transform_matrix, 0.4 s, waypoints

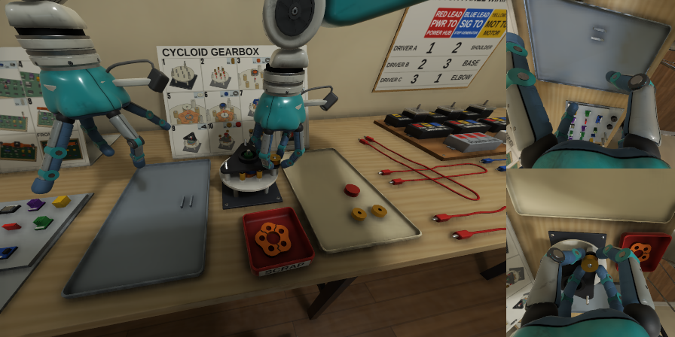R 426 -107 93, 0 0 -100, -73 68 0, 25, tips 0 -19 123, 20 0 123, 0 19 122, -20 0 122. L 428 156 131, 0 1 -100, -57 -82 -1, 62, tips 0 37 123, 96 0 108, 0 -38 123, -95 0 110. Base. Head -10 38. Camera 162 -15 286, 77 -14 -62, -18 -98 0
right matrix: -0.681 -0.733 -0.001 0.426 -0.733 0.681 0.004 -0.107 -0.002 0.003 -1.000 0.093; gripper: 0.025; thumb: 0.000 -0.019 0.123; index: 0.020 0.000 0.123; middle: 0.000 0.019 0.122; ring: -0.020 0.000 0.122
left matrix: 0.820 -0.572 0.001 0.428 -0.572 -0.820 0.008 0.156 -0.004 -0.007 -1.000 0.131; gripper: 0.062; thumb: 0.000 0.037 0.123; index: 0.096 0.000 0.108; middle: 0.000 -0.038 0.123; ring: -0.095 0.000 0.110
base: 0.000 0.000 0.000
head: -0.176 0.664

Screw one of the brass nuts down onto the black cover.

right matrix: 0.156 -0.988 -0.001 0.427 -0.988 -0.156 0.004 -0.107 -0.004 0.000 -1.000 0.093; gripper: 0.026; thumb: 0.000 -0.019 0.122; index: 0.020 0.000 0.122; middle: 0.000 0.020 0.122; ring: -0.019 0.000 0.122
left ring: -0.097 0.000 0.108
